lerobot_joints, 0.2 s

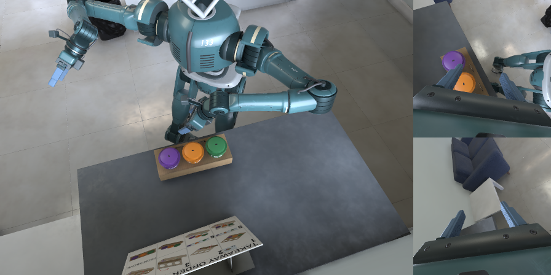R joints 94 87 -71 136 -126 89 -65, 432 -398 331, 73 -36 -58, -68 -47 -57, 80. L joints 113 56 -107 128 -65 51 -24, 353 80 233, 2 -58 -82, -100 -2 -1, 84. Torso joints 385. Base. Camera 831 368 1080, -45 -20 -87, -40 92 0
{"right_j1.pos": 93.7, "right_j2.pos": 87.0, "right_j3.pos": -71.5, "right_j4.pos": 136.3, "right_j5.pos": -126.2, "right_j6.pos": 88.8, "right_j7.pos": -65.3, "right_grip.pos": 73, "left_j1.pos": 113.1, "left_j2.pos": 55.5, "left_j3.pos": -106.7, "left_j4.pos": 128.0, "left_j5.pos": -64.9, "left_j6.pos": 51.2, "left_j7.pos": -24.2, "left_grip.pos": 77, "t1.pos": 384.6, "forward.pos": 0.0, "left.pos": 0.0, "turn_left.pos": 0.0}

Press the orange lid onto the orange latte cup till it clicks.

{"right_j1.pos": 93.7, "right_j2.pos": 86.9, "right_j3.pos": -71.5, "right_j4.pos": 136.3, "right_j5.pos": -126.2, "right_j6.pos": 88.8, "right_j7.pos": -65.3, "right_grip.pos": 73, "left_j1.pos": 114.5, "left_j2.pos": 54.9, "left_j3.pos": -105.3, "left_j4.pos": 129.0, "left_j5.pos": -63.8, "left_j6.pos": 51.7, "left_j7.pos": -22.0, "left_grip.pos": 77, "t1.pos": 384.6, "forward.pos": 0.1, "left.pos": -0.1, "turn_left.pos": 0.0}
